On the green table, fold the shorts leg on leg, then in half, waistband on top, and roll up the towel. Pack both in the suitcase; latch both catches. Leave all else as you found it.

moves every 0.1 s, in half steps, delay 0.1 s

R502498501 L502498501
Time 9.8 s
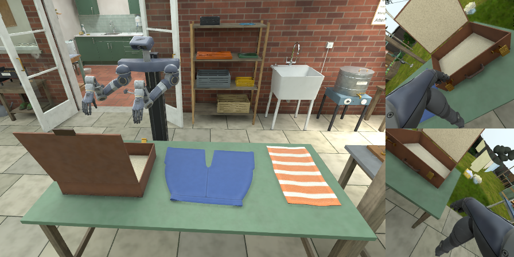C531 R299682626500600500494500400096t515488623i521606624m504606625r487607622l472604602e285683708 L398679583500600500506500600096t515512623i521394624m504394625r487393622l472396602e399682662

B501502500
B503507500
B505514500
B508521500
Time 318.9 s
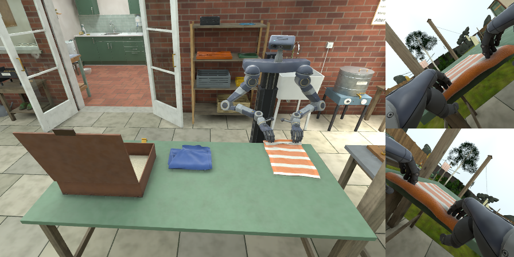C531 R647734583512582444510443419053t515514625i521580626m504583625r487580622l473582609e576703681 L690734579480578441520562576042t515480624i521424625m504422626r488425621l472423609e774702668

R501500496484500502500t500504500i500496500m500495500r500495500l500496500e499498494 L499500496474500502500i500505500m500505500
R501498496486500501500t500504500i500494500m500495500r500495500l500496500 L499498496476500502500t500496500i500505500m500504500r500505500l500505500
R500494498t500504500m500495500r500496500l500496500e493496487 L498496499486500501500t500496500i500505500m500504500r500504500l500504500
R500488500504500499500t500504500i500495500m500495500r500495500l500496500e490494484 L498494499t500496500i500505500m500504500r500504500l500505500
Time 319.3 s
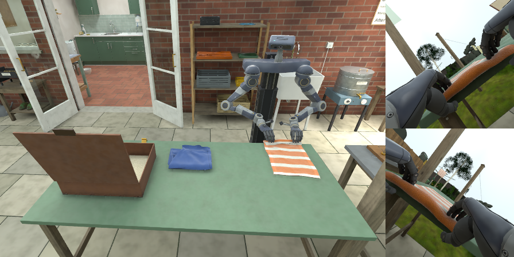C531 R647734581511575435511434426042t515518625i521574626m504576625r487574622l472577609e575703681 L689734577479566428520575563032t515477624i521430625m504429625r488430621l472428609e773702666

R502484500508500500500t500504500m500495500l500496500e493496487 L500494498t500496500i500505500m500504500r500504500l500504500
R502484500t500505499i500496499m500499500r500494500l500494500 L500494498t500496500i500505500m500504500r500504500l500504500
R501490504494500499500t501517496i499490498m500496499r500495500l500493500 L500494500498500500500t500496500m500504500r500504500
R500498508484500500500t502528491i499484496m500493498r500495500e499498502 L499494502t500496500i500504500m500504500r500504500l500504500
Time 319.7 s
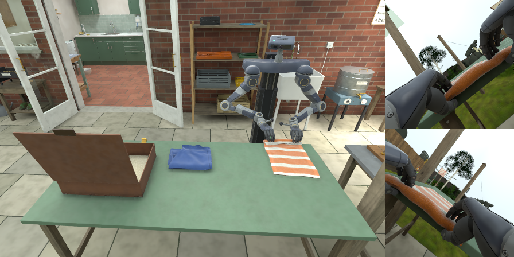C531 R647731581511577437511436424033t515522625i521569626m504571625r487570622l472573609e574702678 L689733576479564426520576561023t515473624i521435625m504433625r488435621l472433609e773702666

R500500508478502501500t503528490i499485495m500491497l500496500e498498499 L499496504498500499500t500496500m500504500
R504498507476500502500i500489496m500492498r500496500l500496500 Lt500498499m499500500r500504500l500504500
R503498505t502514494i500489496m500494499r500496500l500496500 L500498502498500500500t501488496i499507498m500503499r500505500l500505500
R503500503496500501500i500488497r500496500l500496500 Lt502479492i499512496m500505498
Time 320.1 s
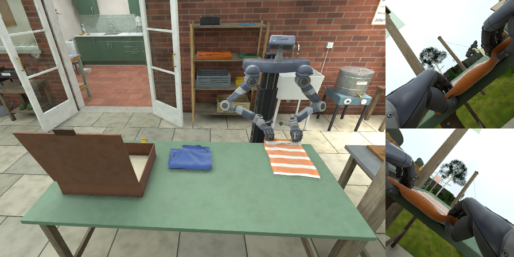C531 R647730581511567426511425434004t516543619i521560623m504563623r487564622l472566609e573702678 L689732577480563425520577560014t516468624i521439626m504438625r488439621l472438609e773702666

Rt501514494i499487496m500496499r500497500l500497500 L500498502t502480493
Ri499486496m500496499r500497500l500497500 Lt501485495
Rt501513495i499487496r500497500l500497500 Lt501488496i500509497r500501500
Rt501514495i499486496 Lt501487495i500510496r500502500l500501500
